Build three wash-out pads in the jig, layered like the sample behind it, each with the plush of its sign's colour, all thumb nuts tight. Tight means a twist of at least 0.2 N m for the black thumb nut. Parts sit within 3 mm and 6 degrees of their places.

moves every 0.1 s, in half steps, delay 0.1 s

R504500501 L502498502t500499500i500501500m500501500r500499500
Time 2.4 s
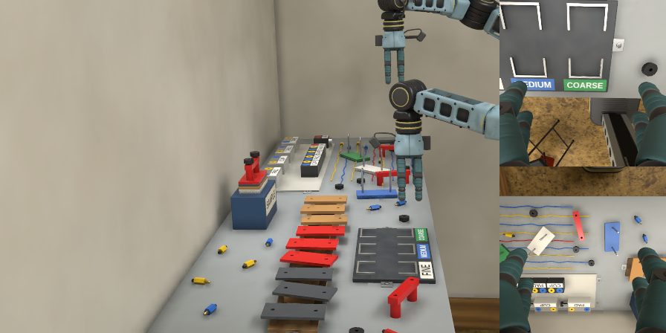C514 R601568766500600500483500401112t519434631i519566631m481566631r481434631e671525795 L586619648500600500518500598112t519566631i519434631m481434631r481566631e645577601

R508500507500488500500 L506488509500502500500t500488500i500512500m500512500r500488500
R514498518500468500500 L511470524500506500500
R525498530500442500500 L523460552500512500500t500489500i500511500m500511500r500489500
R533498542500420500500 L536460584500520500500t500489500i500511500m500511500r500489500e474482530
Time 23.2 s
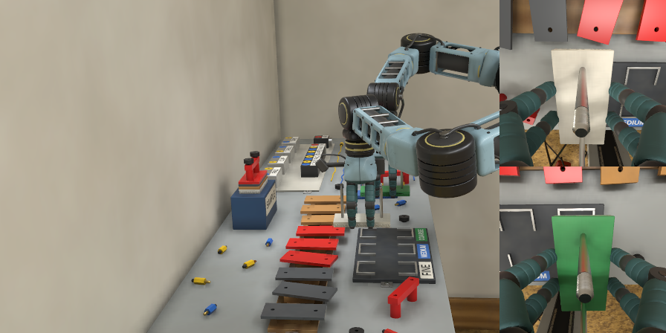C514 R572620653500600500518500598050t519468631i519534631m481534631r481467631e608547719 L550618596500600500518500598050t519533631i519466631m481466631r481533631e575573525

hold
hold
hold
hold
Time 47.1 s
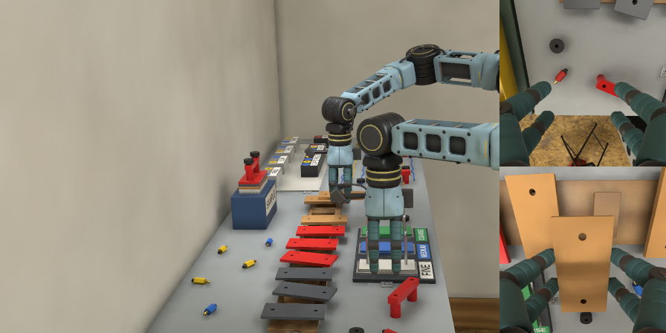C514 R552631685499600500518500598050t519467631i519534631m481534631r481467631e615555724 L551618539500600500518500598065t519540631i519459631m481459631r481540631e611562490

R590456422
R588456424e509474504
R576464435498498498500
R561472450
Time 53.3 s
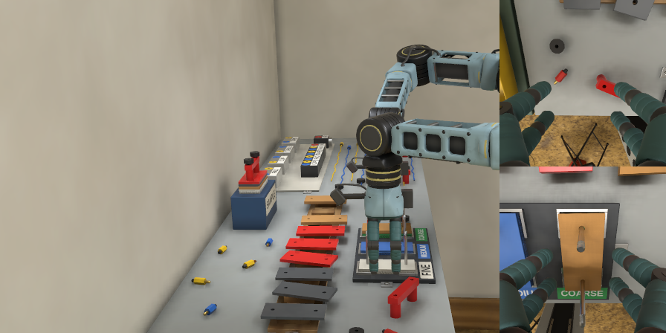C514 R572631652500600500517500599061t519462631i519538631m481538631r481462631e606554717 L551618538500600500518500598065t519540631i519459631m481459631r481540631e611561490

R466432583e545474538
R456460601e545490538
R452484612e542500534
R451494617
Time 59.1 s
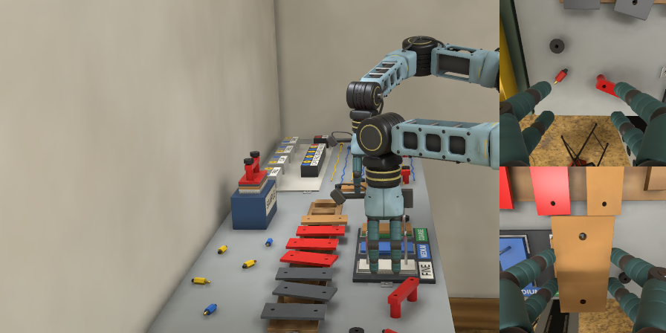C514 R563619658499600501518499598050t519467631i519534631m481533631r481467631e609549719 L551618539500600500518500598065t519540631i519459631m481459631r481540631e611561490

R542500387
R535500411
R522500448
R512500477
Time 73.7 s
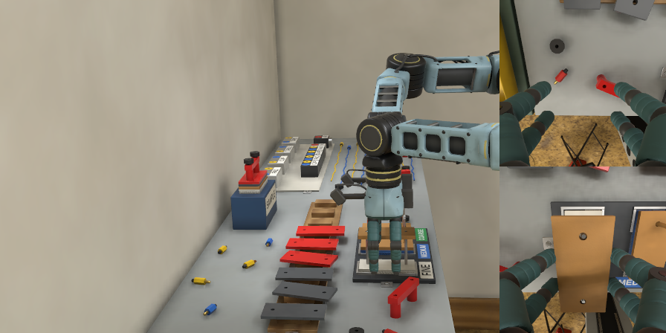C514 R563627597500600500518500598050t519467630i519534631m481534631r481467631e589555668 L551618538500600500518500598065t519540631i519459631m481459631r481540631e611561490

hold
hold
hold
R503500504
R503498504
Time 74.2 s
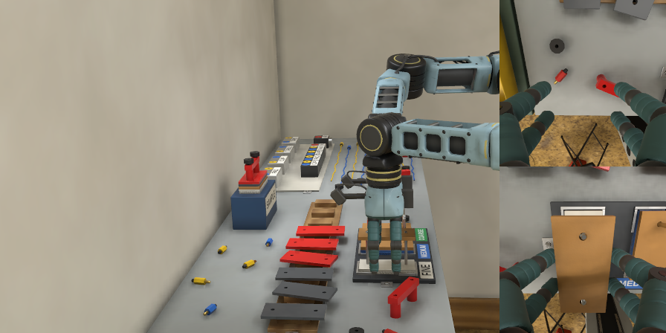C514 R563628597500600500518500598050t519467630i519534631m481534631r481467631e589555668 L551618538500600500518500598065t519540631i519459631m481459631r481540631e611561490

R503500504
R503504504
hold
hold
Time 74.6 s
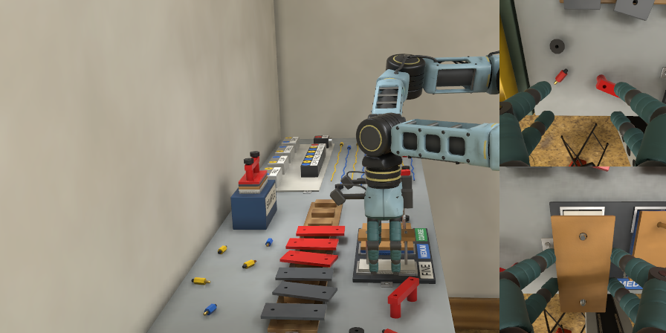C514 R563628597500600500518500598050t519467630i519534631m481534631r481467631e589555668 L551618538500600500518500598065t519540631i519459631m481459631r481540631e611561490

R502500502
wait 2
R502522502
R502546502
R502566502
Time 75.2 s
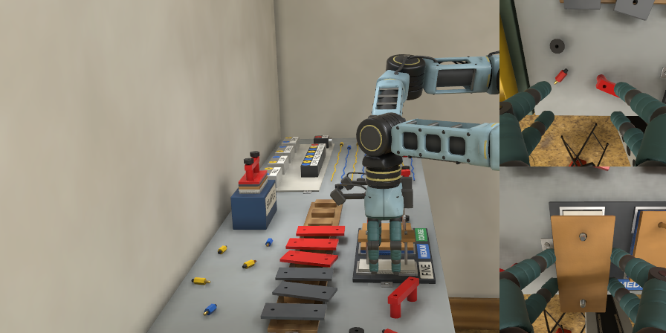C514 R563629597500600500518500598050t519467630i519534631m481534631r481467631e588556668 L551618538500600500518500598065t519540631i519459631m481459631r481540631e611561490

R502570502
R503558504
R502542502
R502522502
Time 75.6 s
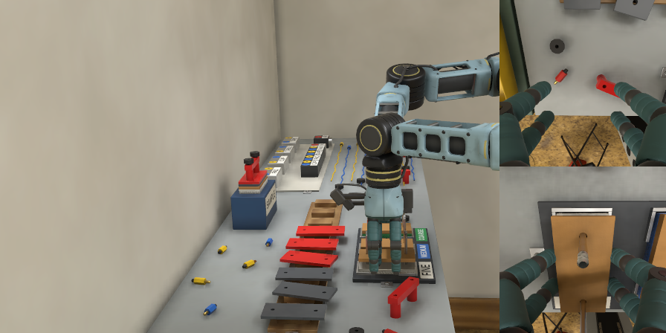C514 R563641597500600500518500598050t519467630i519534631m481534631r481467631e589562666 L551618538500600500518500598065t519540631i519459631m481459631r481540631e611561490

hold
hold
Rt500510498i500485497m500485497r500515497 L477504505t500501500m500499500
Rt500503500i500495500m500495500r500505500 L449508509
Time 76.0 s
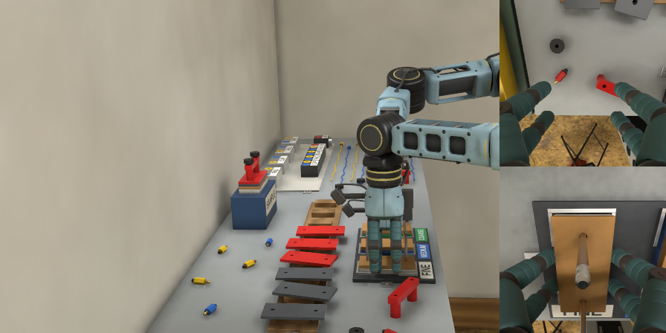C514 R563643597500600500518500598050t519467631i519534631m481534631r481467631e589563665 L551618538500600500518500598065t519540631i519459631m481459631r481540631e611561490

Rt500499500i500501500m500501500r500499500 L415512514
R502496502t500497500i500503500m500503500r500497500 L395514518e414530549
R503474504t500495500i500504500m500504500r500495500 L382516521
R503442504 L378518521498498502500
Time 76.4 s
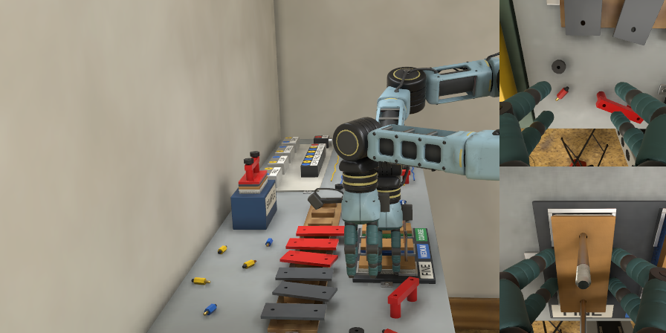C514 R563643597500600500518500598054t519466631i519536631m481536631r481465631e589563665 L539620540501600500518499598065t519541631i519459631m481459631r481540631e601566495

R504406507 L380524521
R508386517 L390532521
R511388545 L415540516
R518406576 L445544511
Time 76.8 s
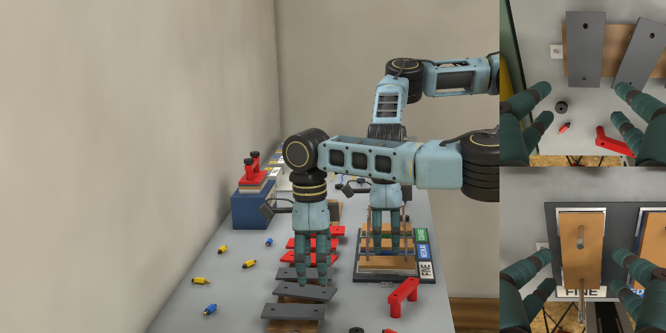C514 R563631598499600499518501598060t519462631i519538631m481538631r481462631e588556669 L518624543502600500517499598065t519541631i519459631m481459631r481540631e586570508

R522440606502502500500e515456599 L473532506
R526468625e523470612
R530488633502504498500e532480616
R530496635e543488620 L502500502
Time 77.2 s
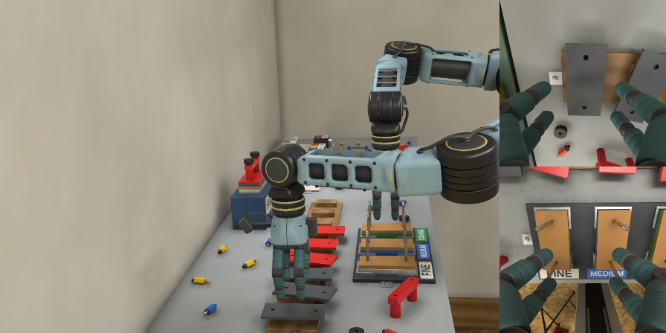C514 R566618614499600500518501598061t519462631i519539631m481538631r481461631e591548685 L510630545501600500517500598065t519541631i519459631m481459631r481540631e581573514

R529500637
R529500637502502498500
R529502637502504498500
R530502635
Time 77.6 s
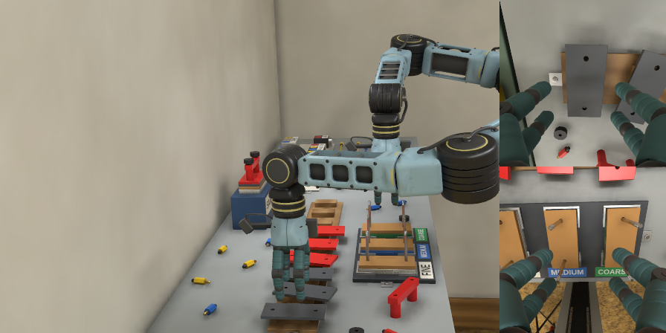C514 R570618637499600499520501598061t519462631i519539631m481538631r481461631e600546706 L510631545500600500517500598065t519541631i519459631m481459631r481540631e581573514

R528500635
R529500637502502500500
R529500637502502500500e604508578
R528502633502504500500
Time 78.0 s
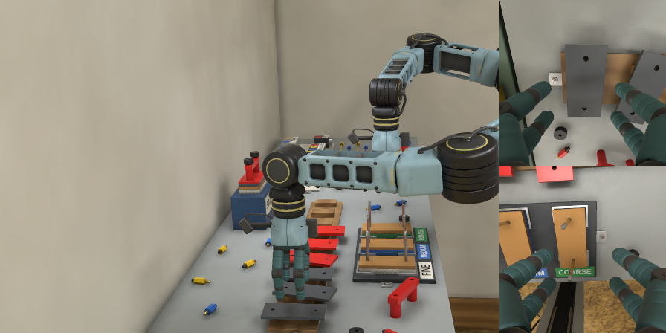C514 R575618660499600499521501598061t519462631i519539631m481538631r481461631e615548724 L510631545500600500517500598065t519541631i519459631m481459631r481540631e581573514

R526500613
R521500590
R513500554
hold
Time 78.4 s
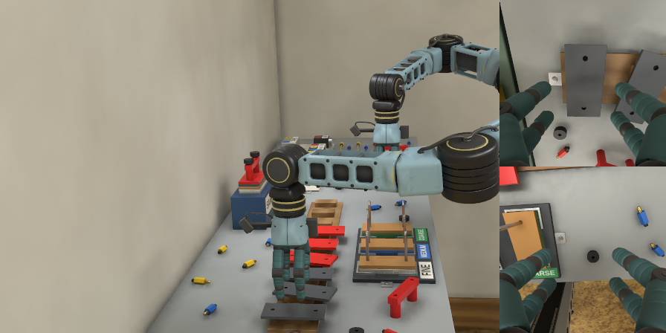C514 R579618680499600499523501597061t519462631i519539631m481538631r481461631e632550734 L510631545500600500517500598065t519541631i519459631m481459631r481540631e581573514

hold
hold
hold
hold
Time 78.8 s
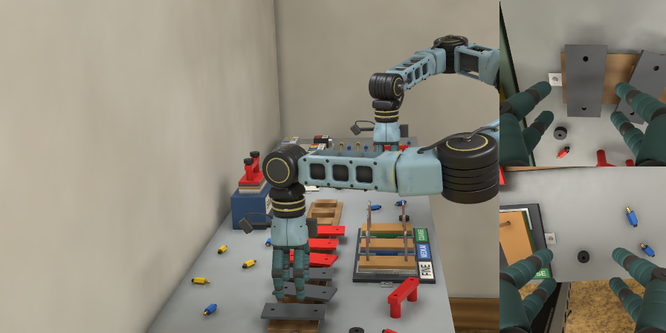C514 R579618683500600500523500597061t519462631i519539631m481538631r481461631e635551735 L510631545500600500517500598065t519541631i519459631m481459631r481540631e581573514

hold
L502516502t500497500i500504500m500504500r500496500
L502536502t500492500i500511500m500511500r500489500
L503554504500502500500t500496500i500505500m500505500r500495500
L500558502t500501500i500499500m500499500r500501500
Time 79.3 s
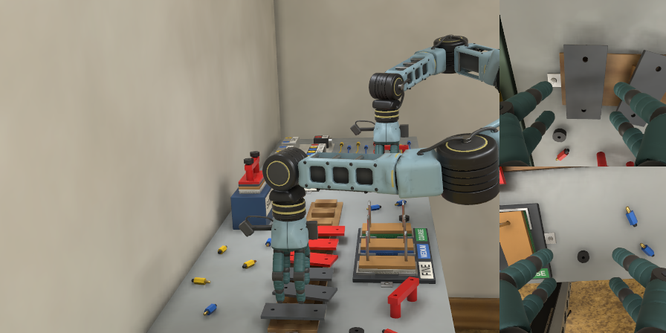C514 R579618683500600500523500597061t519462631i519539631m481538631r481461631e635551735 L510633545500600500517500598060t519538631i519462631m481462631r481538631e581574515

L502550502m500496500r500505500
L502538500500500502500
hold
L502508500
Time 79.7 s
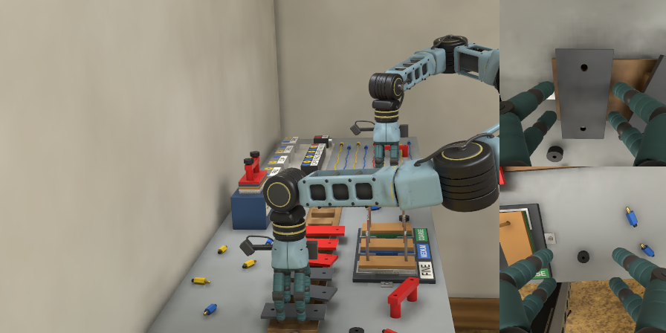C514 R579618683500600500523500597061t519462631i519539631m481538631r481461631e635551735 L510642545500600500518500598060t519539631i519462631m481462631r481538631e581577516

Li500499500
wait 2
Lt500495500i500505500m500505500r500495500
hold
Lt500495500i500505500m500505500
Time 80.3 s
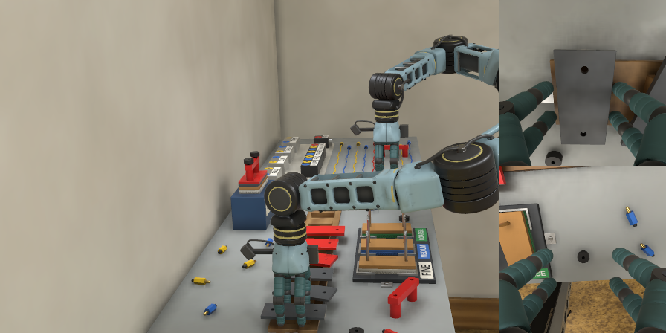C514 R579618683500600500523500597061t519462631i519539631m481538631r481461631e635551735 L510643545500600500518500598058t519537631i519463631m481463631r481537631e581577516

Lt500500501i500505500m500505500r500500499
Lt500499500i500502500m500502500r500498500
Lt500491499i500513498m500513498r500487498
Lt500483497i500523495m500523495r500474495
Lt500478495i500530491m500530491r500468491
Lt500480495i500530491m500530491
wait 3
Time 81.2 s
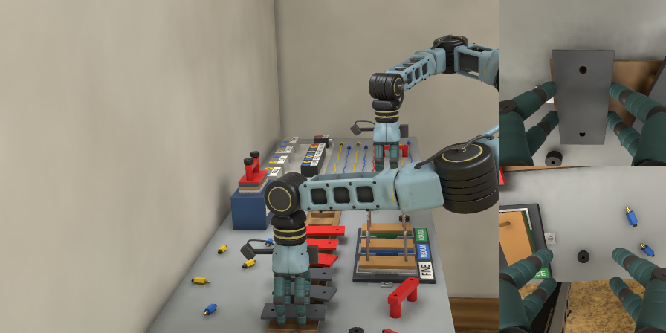C514 R579618683500600500523500597061t519462631i519539631m481538631r481461631e635551735 L510644545500600500518500598050t519533631i519467631m481467631r481533631e581577516

L509486504
L519466512
L539448531
L564440550
L587442566
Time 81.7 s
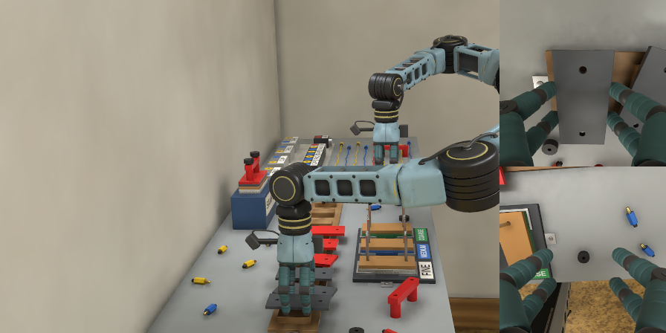C514 R579618683500600500523500597061t519462631i519539631m481538631r481461631e635551735 L514638548499600500518500598050t519533630i519467631m481467631r481533631e582576514

L599450573
L602456577
L602460577
L602462579
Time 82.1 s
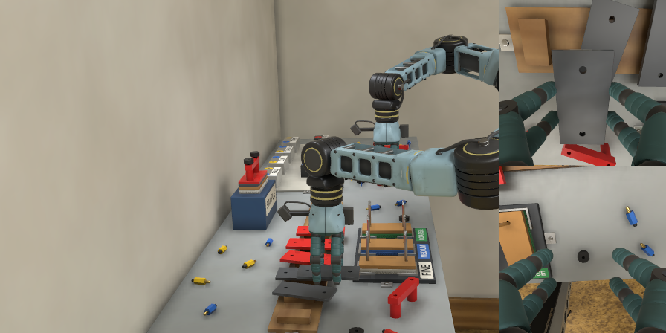C514 R579618683500600500523500597061t519462631i519539631m481538631r481461631e635551735 L530630561499600500518500598050t519533630i519467631m481467631r481533631e586574508

L602462579
L602462579
L602462579
L595466572e480498521
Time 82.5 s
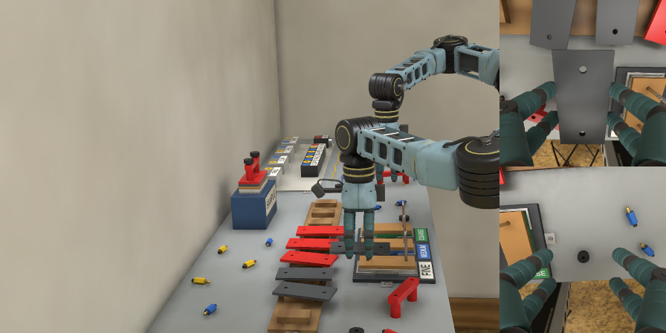C514 R579618683500600500523500597061t519462631i519539631m481538631r481461631e635551735 L547624574499600500518500598050t519533630i519467631m481467631r481533631e587573508

L580472559
L556480541
hold
L512494508
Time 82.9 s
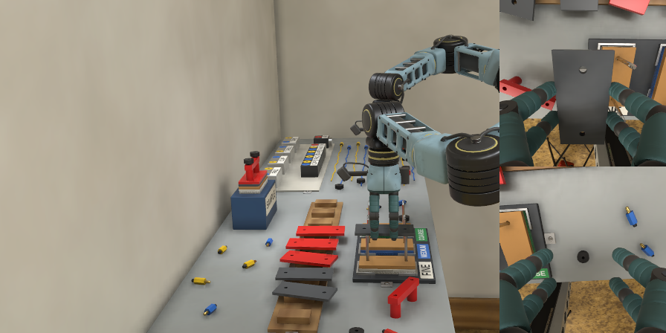C514 R579618683500600500523500597061t519462631i519539631m481538631r481461631e635551735 L560620584499600500518500598050t519533630i519467631m481467631r481533631e584573511

hold
hold
L508498527
L511500555
L514502575
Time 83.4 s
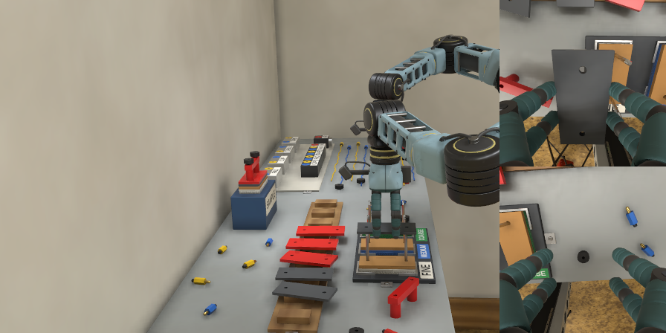C514 R579618683500600500523500597061t519462631i519539631m481538631r481461631e635551735 L560619585500600500518500598050t519533630i519467631m481467631r481533631e583574512

R502500502 L514506575
L511512551
L507516525
L505516503
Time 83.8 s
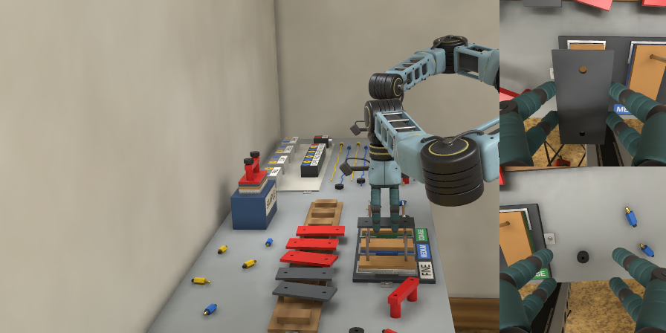C514 R579618683500600500523500597061t519462631i519539631m481538631r481461631e635551735 L562621597500600500518500598050t519533630i519467631m481467631r481533631e576576523

L504516497
L504518497
L502516500
L502510500
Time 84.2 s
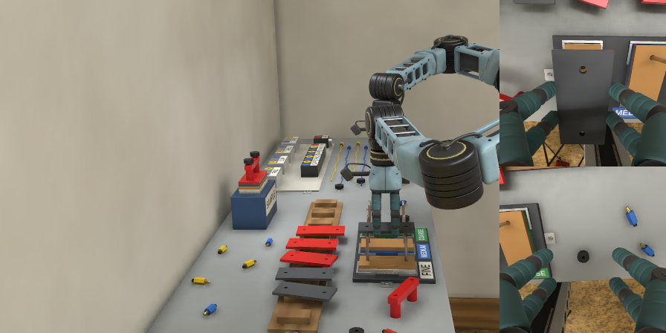C514 R580618683500600500523500597061t519462631i519539631m481538631r481461631e635551735 L563624598500600500518500598050t519533630i519467631m481467631r481533631e577578523

hold
hold
L502498500
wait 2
L502502500500502500500
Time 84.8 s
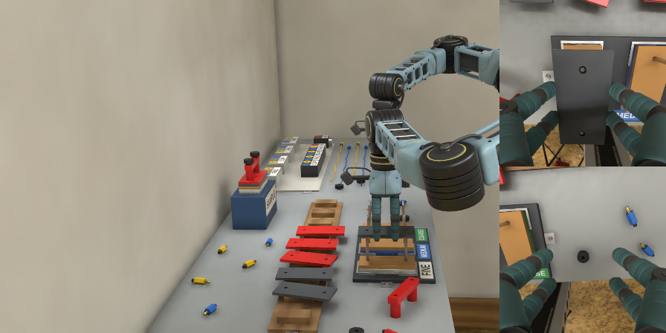C514 R579618683500600500523500597061t519462631i519539631m481538631r481461631e635551735 L562626598500600500518500598050t519533630i519467631m481467631r481533631e577578523

L502506498
L502510498
L502510498
L502508500
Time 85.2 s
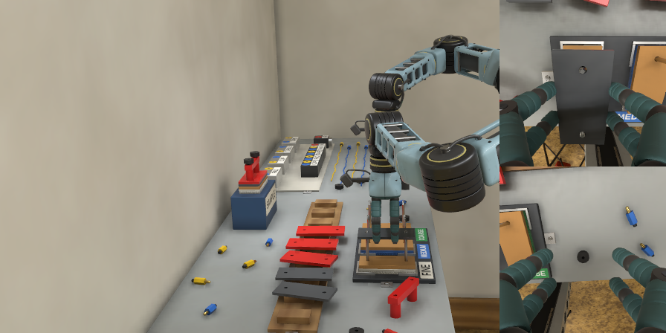C514 R579618683500600500523500597061t519462631i519539631m481538631r481461631e635551735 L562627598500600500519500598050t519533630i519467631m481467631r481533631e577579523

hold
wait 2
L502498500
L502494500
L502498500
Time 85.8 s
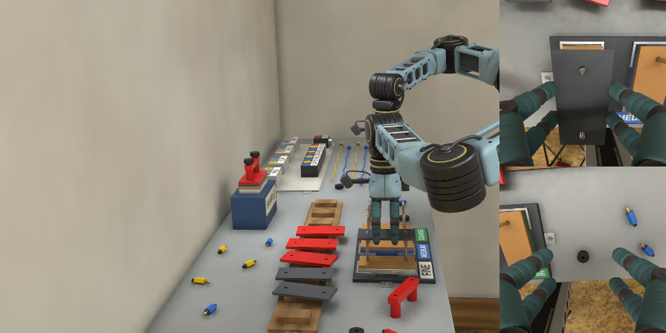C514 R580618683500600500523500597061t519462631i519539631m481538631r481461631e635551735 L562628598500600500519500598050t519533630i519467631m481467631r481533631e577579523

L502502500
L504504499
hold
hold
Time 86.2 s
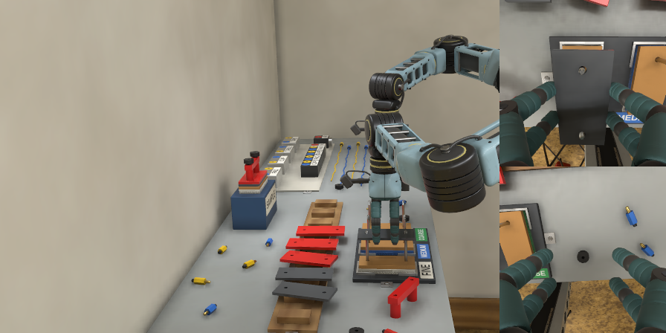C514 R580618683500600500523500597061t519462631i519539631m481538631r481461631e635551735 L562628598500600500519500598050t519533630i519467631m481467631r481533631e577579523

hold
hold
L502522498
L502544498
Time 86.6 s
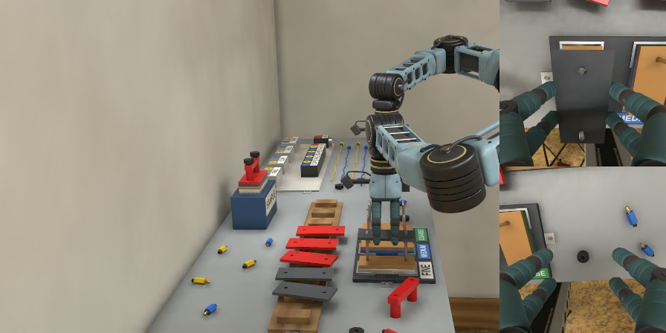C514 R579618683500600500523500597061t519462631i519539631m481538631r481461631e635551735 L562628598499600500519500598050t519533630i519467631m481467631r481533631e577579523

L502560498
L502558500
L502546500
L502534500
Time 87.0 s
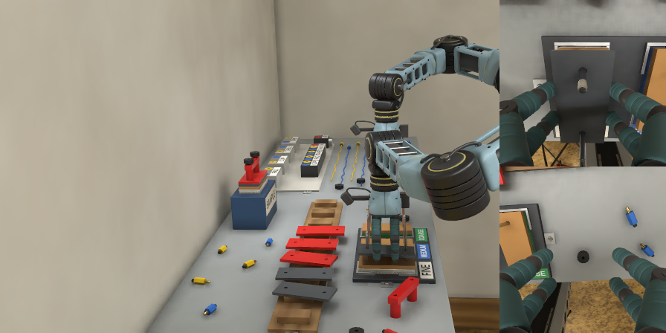C514 R579618683500600500523500597061t519462631i519539631m481538631r481461631e635551735 L562638598500600500519500598050t519533630i519467631m481467631r481533631e578582523

L502518500
L502506500
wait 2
Lt500491499i500516497m500516497r500485497
Lt500499500i500499500m500499500r500499500
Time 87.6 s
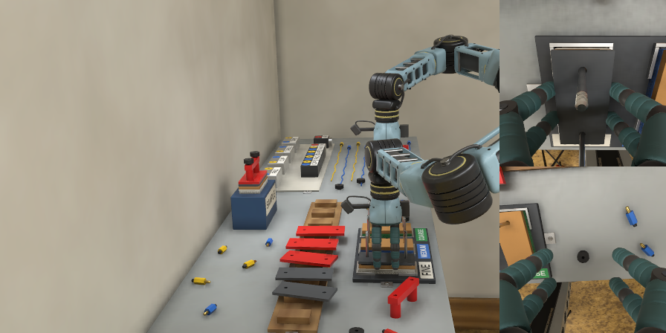C514 R579618683500600500523500597061t519462631i519539631m481538631r481461631e635551735 L562641598500600500519500598050t519533630i519467631m481467631r481533631e579584523

Lt500502500i500498500m500498500r500502500
Lt500504500i500496500m500496500r500504500
Lt500504500i500497500m500497500r500504500
Li500497500m500497500
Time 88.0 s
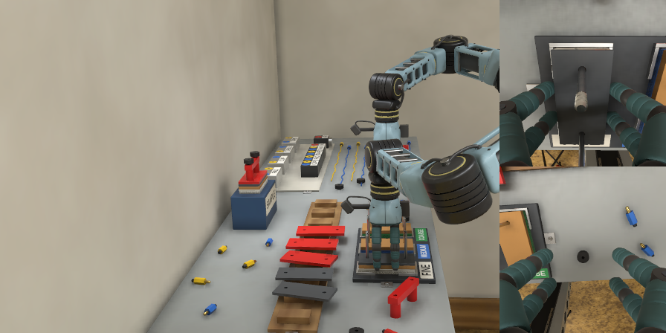C514 R579618683500600500523500597061t519462631i519539631m481538631r481461631e635551735 L562642598500600500519500598055t519535630i519464631m481464631r481535631e579584523

Lt500502500r500503500
hold
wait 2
L502488500t500501501
L502464500
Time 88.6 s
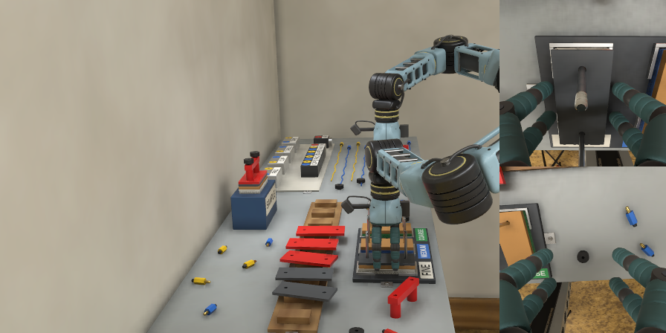C514 R579618683500600500523500597061t519462631i519539631m481538631r481461631e635551735 L562642598500600500519500598061t519538630i519461631m481461631r481539631e579584523

L500432498
L497402495
L480400484500504500500
L454418465500508498500
